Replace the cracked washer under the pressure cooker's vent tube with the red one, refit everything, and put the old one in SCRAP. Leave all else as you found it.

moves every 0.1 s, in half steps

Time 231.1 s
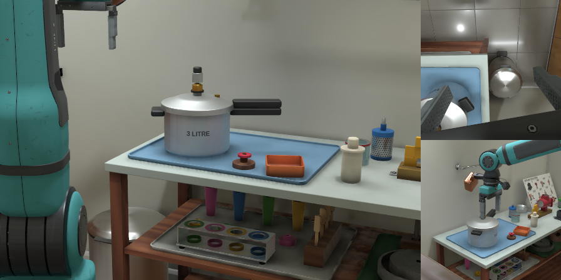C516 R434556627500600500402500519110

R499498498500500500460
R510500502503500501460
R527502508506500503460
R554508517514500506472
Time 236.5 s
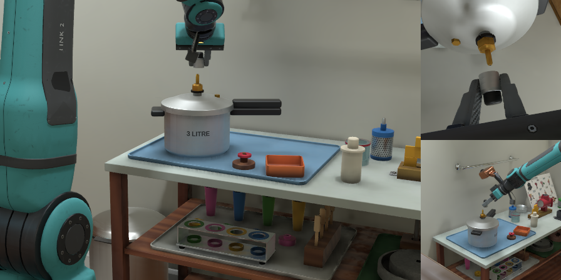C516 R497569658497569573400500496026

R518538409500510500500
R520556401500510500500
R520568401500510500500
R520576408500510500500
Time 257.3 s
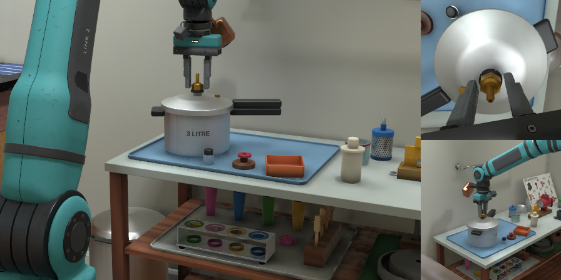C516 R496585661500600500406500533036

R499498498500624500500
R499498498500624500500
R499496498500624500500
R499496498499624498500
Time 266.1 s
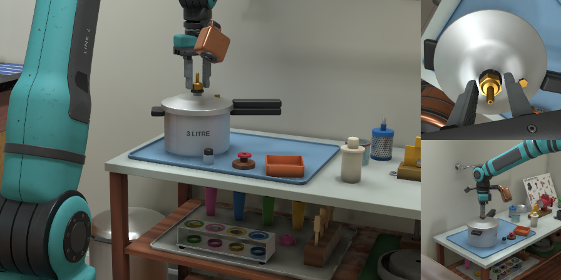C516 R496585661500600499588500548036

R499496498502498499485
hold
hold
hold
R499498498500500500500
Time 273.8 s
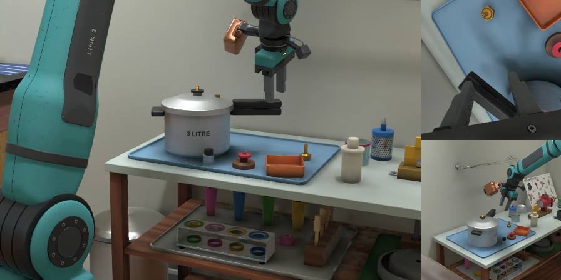C516 R542585647507594532444530423046

R444470509523534513500
R444470509524534515500
R442474510523534517500
R442474510524534519500
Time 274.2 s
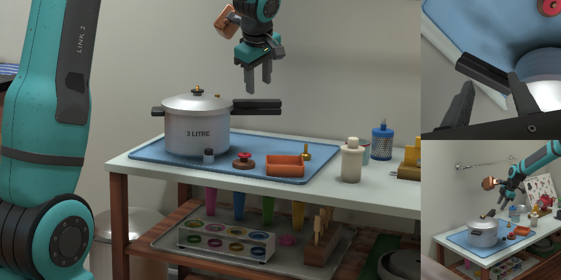C516 R531581649507589544425534443046

R440476511524532519500
R439478512525530521500
R437480513524528524500
R432482513522528525500
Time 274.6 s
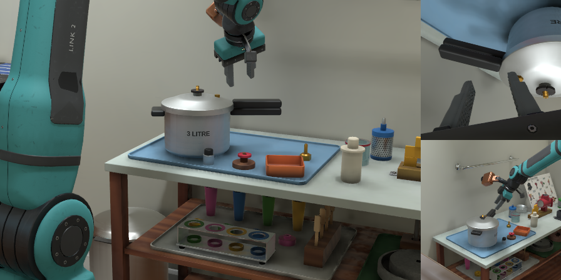C516 R520577651505583556411530464046

R430482514523526526500
R424486515522526529500
R423490518523524531500
R422502523520520530500
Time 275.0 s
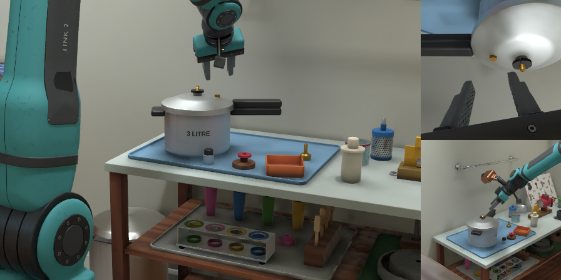C516 R507575654501575567403516484046

R426512523518516529500
R444520523515514524500
R466522518509510518500
R485514510
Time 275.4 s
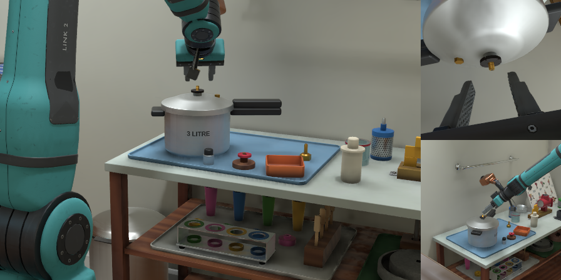C516 R496578659497568573400502495046

R495506503502502504500
hold
hold
hold
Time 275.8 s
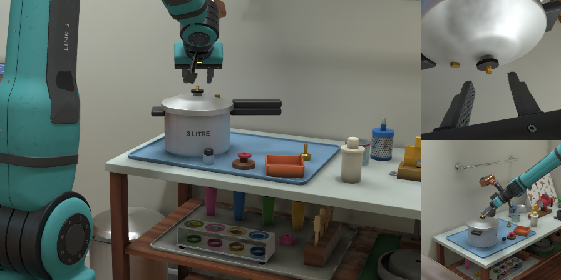C516 R496579659497567574400500496046

R499514507
R498528514500498500500
R498536517
R498528513
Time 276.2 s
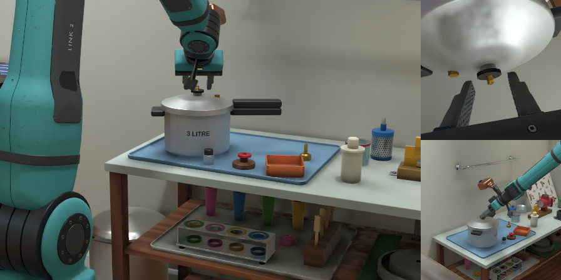C516 R496584662496567574400500495046

R498516505
hold
hold
hold
R499496498502500499481
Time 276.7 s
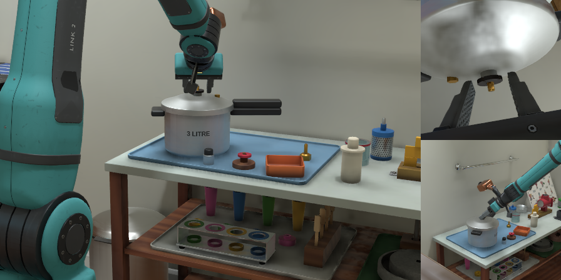C516 R496586662496567574400500495046

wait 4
R497498499500500500495
hold
hold
hold
R500480500
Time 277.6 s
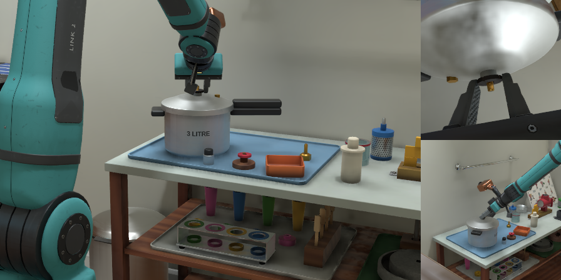C516 R496586662496567574400500495031

R502462499
R507450492498500501500
R516458483496502500500
R540478465493504499500
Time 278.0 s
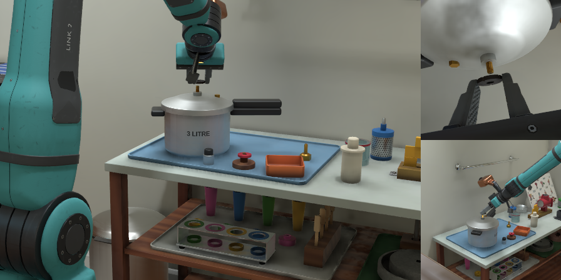C516 R497579661496568573400500495031

R566500445488506499500
R586520428481508499500
R595534419477508499500
R596542416474508498500
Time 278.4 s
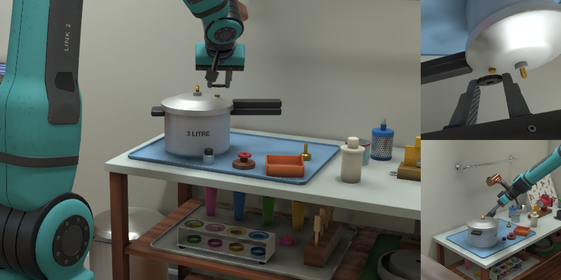C516 R511581650499575567400500499031

R596550416472506499500
R594554417470506500500
R594558417470506500500
R591562419470506500500
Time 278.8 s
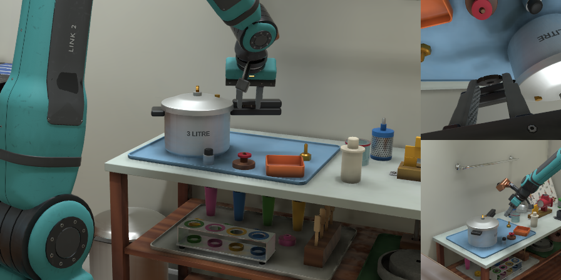C516 R529591635501585553400500503031

R587566420472506499500
R577572428475506500500
R567574438479504500500
R546566458484502499500
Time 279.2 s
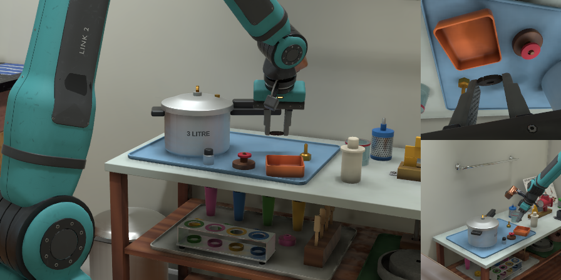C516 R543604621502592539400500506031

R527550474
R509528491496500500500
R502510495497500499500
R499500498
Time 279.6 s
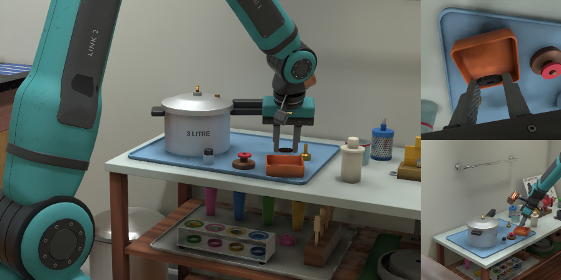C516 R547612618502594534400500506031

hold
hold
R498510501
R498522501
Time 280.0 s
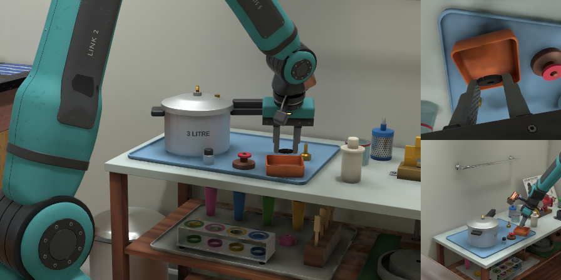C516 R547613618502594534400500506031

R497534499
R499534498
R499530498
R499526498
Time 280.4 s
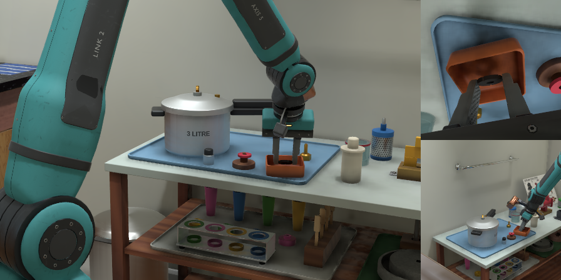C516 R547619618502594534400500506031

R497516499
hold
hold
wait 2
R499498498500500500510
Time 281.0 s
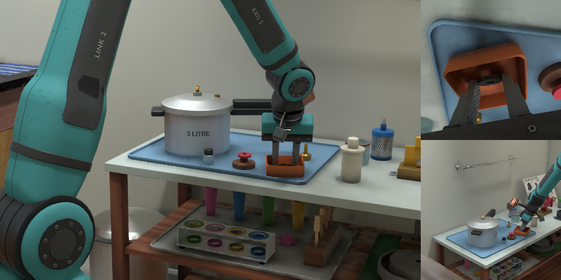C516 R547621618502594534400500506031

R499498498500500500507
hold
hold
hold
hold
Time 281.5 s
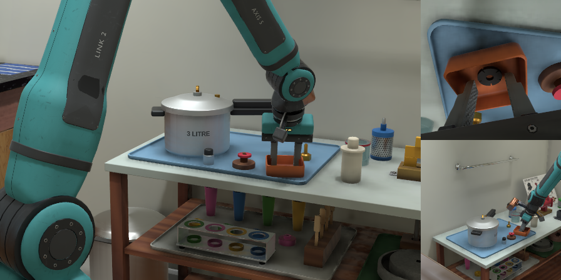C516 R547621618502594534400500506038

R499480498
R497462499
R496444500502504499500
R492438502502510499507
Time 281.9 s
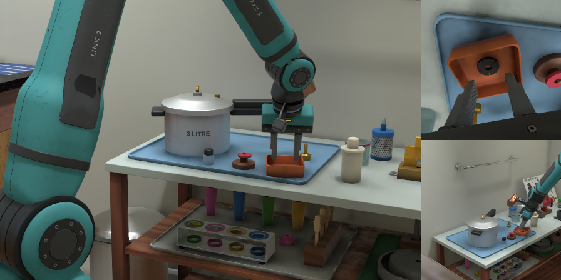C516 R547615618503594534400500508038

R480436506503522501500
R468436508503532501500
R458442511504540500500
R456448512504542498500
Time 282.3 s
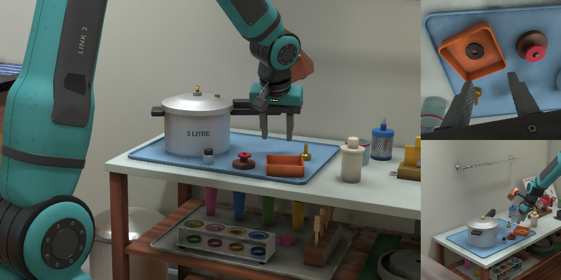C516 R541604620510593535404500528045

R456454512505542497500
R459458512507542496500
R460460510511540494500
R461462511513538491500
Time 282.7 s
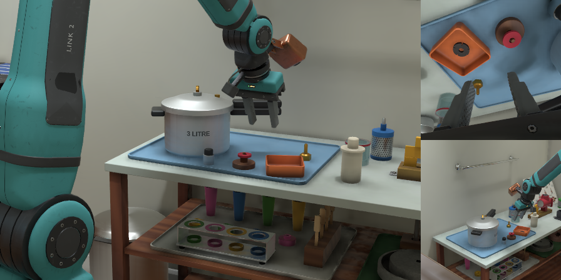C516 R534596622522591535415500552045

R463466511517536489500
R465468511519534485500
R469472510519528485500
R472474510518524484500
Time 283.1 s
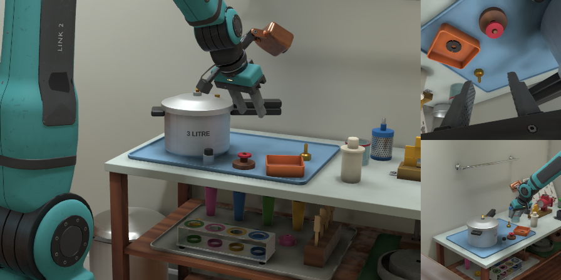C516 R528591624537584539427500569045

R473480509517520484500
R475486509515518485500
R479494507515516485500
R484504504512516485500
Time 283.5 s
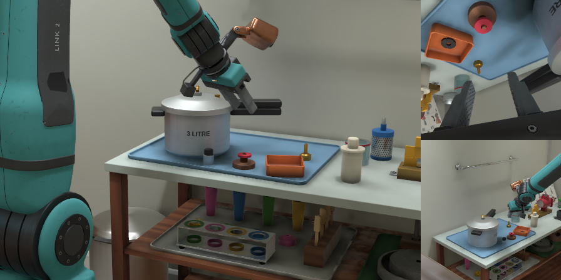C516 R524589626550576542436500576045

R492514502512516485500
R498526501512516485500
R503538501511512490500
R502554499506506495500
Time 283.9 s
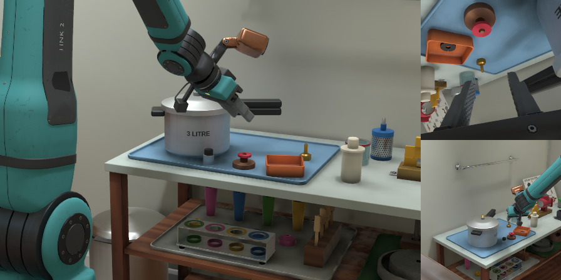C516 R523595626559569542443500582045

R502570499
R499582498
R499572498
R499550498
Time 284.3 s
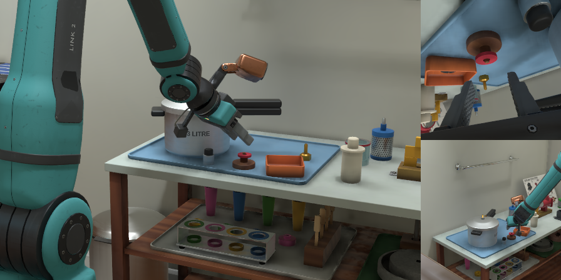C516 R523609626560568542443500582045

R499524498
hold
hold
hold
R504510503
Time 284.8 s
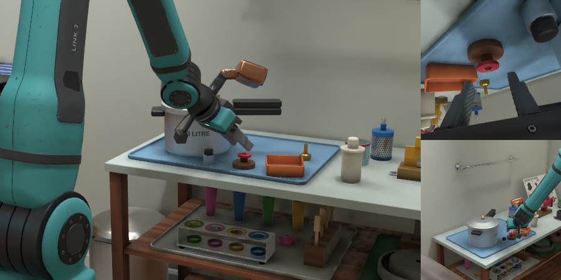C516 R523611626560568542443500582045

R510524506500502500500
R513532507
R510526506
R504514503
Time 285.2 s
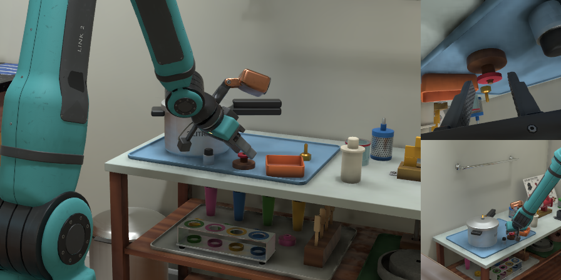C516 R525617627560568541443500582045

R500504500
hold
hold
hold
R499498498500500500482
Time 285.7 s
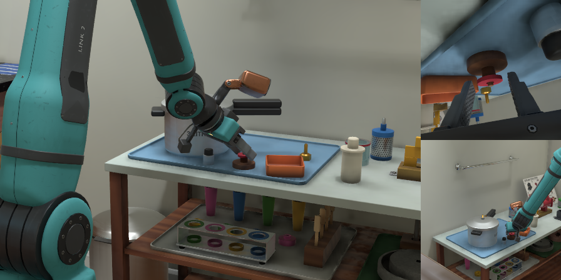C516 R525617627560568541443500582043

hold
hold
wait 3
R500480500
R498460501
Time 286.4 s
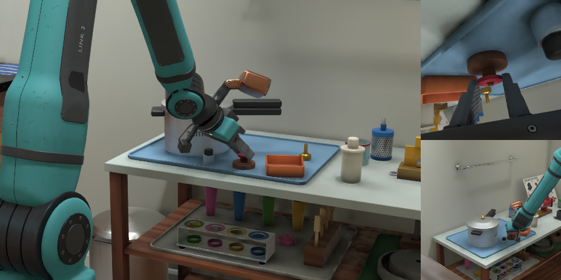C516 R526617627560569541443500582031

R496434502
R492416506
R484400517500496500500
R473390530500492500500
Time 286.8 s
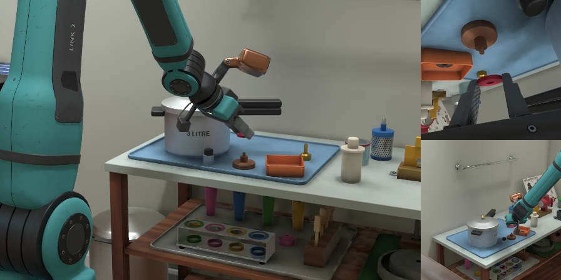C516 R524603629560569542443500582031

R461390545502490499500
R449396558502488499500
R440408570500486500500
R434420577500484500500
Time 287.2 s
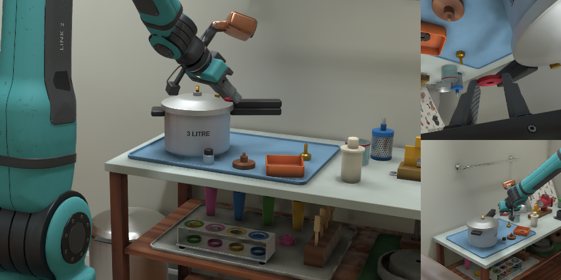C516 R516584639557568546437500578031

R429434585500482500500
R424452587502480499500
R426480584502482499500
R435508575502484499500
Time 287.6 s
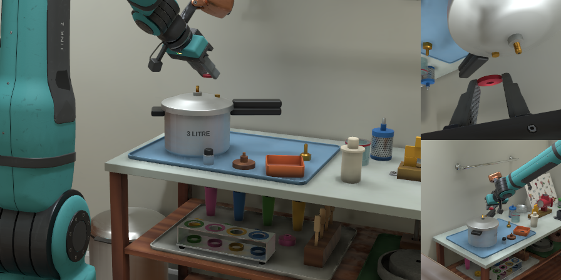C516 R502575655552568552429500570031

R456530550501490502500
R477534525501494502500
R492524506
hold
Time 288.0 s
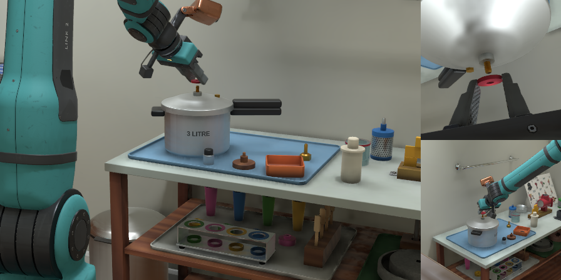C516 R497580662549568554426500567031

hold
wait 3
R502498499
hold
hold
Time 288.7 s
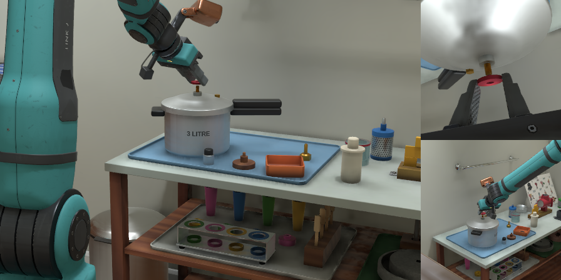C516 R497581662549568555425500567031

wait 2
R499498498
R497502499
R497506499
R499508498
R499510498
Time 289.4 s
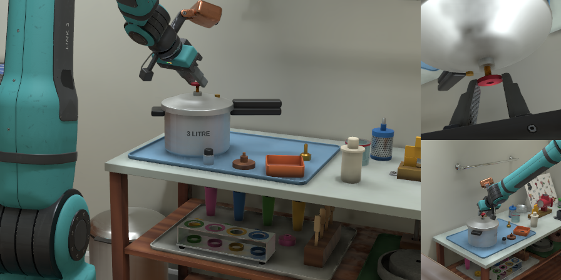C516 R497582662549568555425500567031

R499510498
R499512498
R501510497
R501510497
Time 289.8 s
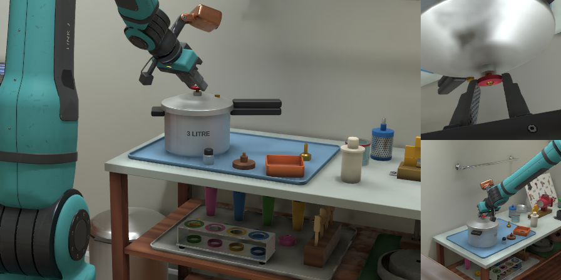C516 R497584662549568555425500567031

R499510498
hold
hold
hold
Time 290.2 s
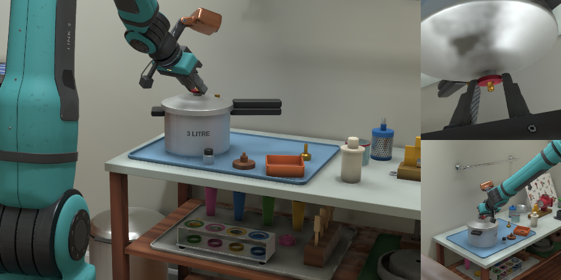C516 R497586662549568555425500567031

R501498497500500500513
hold
hold
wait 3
R500478500
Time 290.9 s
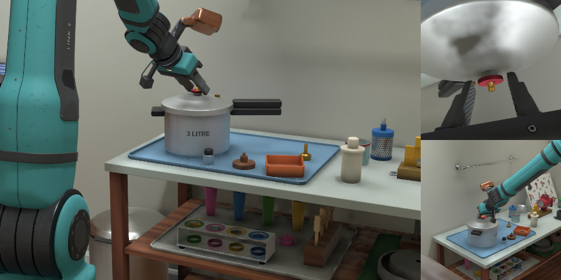C516 R497586662549568554425500567044

R500460500
R504446498494494497500
R511446494487490493497
R531454490478482489500
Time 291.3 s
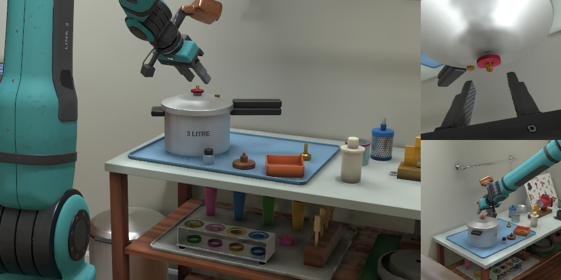C516 R498578662548569553424504564041

R548464484471478488500
R560478482468476485500
R560490482466474486500
R557500484467472488500
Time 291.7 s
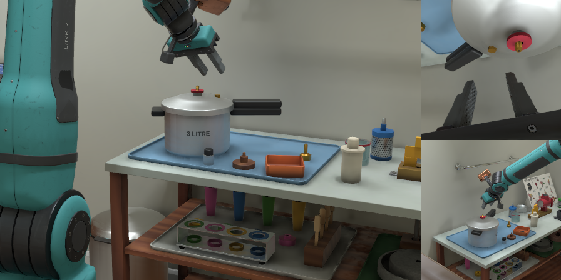C516 R507574659547575546416522550041

R554504483467472488500
R550504483469470489500
R548508484469470489500
R546510485469468492500
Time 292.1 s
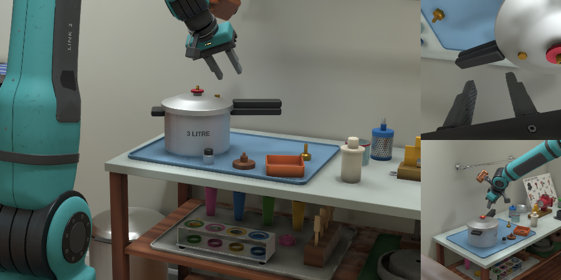C516 R517575656544581539411536527041

R546512485469468493500
R544510486470466495500
R542510485472466494500
R540512486473464496500
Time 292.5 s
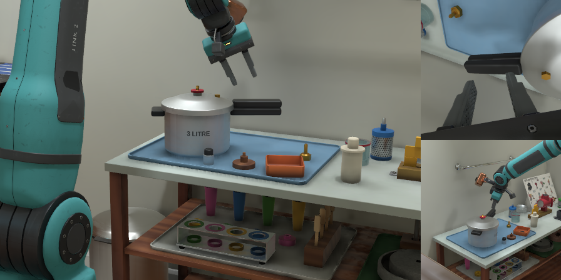C516 R526578654540586532409542500041

R540514486473464496500
R541514488474464498500
R538516487474464498500
R536518488475464500500
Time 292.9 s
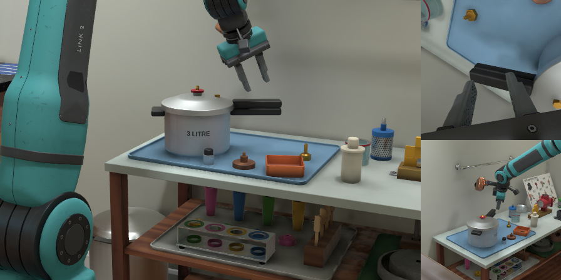C516 R533581651534591525413541472041

R536516488478462500500
R536516488478462500500
R536518488479462502500
R536518488479462502500
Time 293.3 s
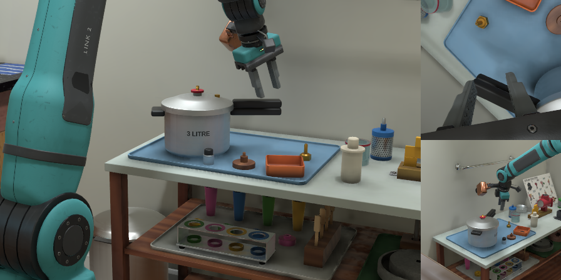C516 R540585649528594519423534446041

R536520486480460504500
R534522487480460504500
R534522487480460506500
R535526489482460505500
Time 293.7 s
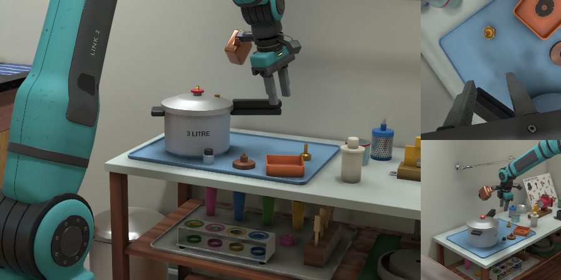C516 R547589647521597513439524424041

R535526489483460507500
R535528489486460507500
R535530489486458507500
R535532489486458507500
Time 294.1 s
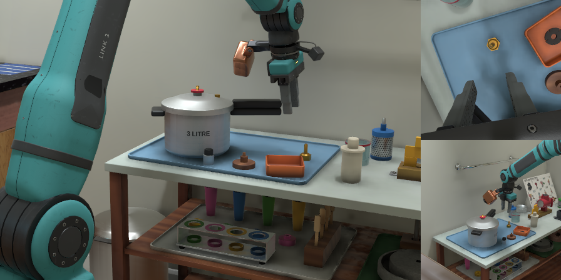C516 R554595645514599509461513409041

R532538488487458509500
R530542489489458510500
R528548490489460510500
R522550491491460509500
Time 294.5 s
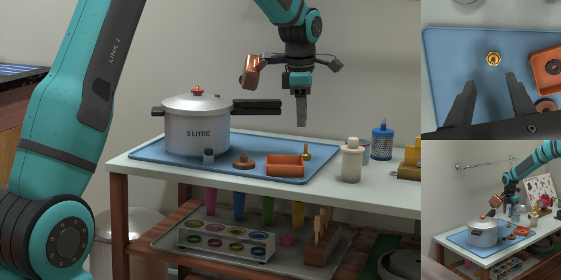C516 R560603643506600504486505401041

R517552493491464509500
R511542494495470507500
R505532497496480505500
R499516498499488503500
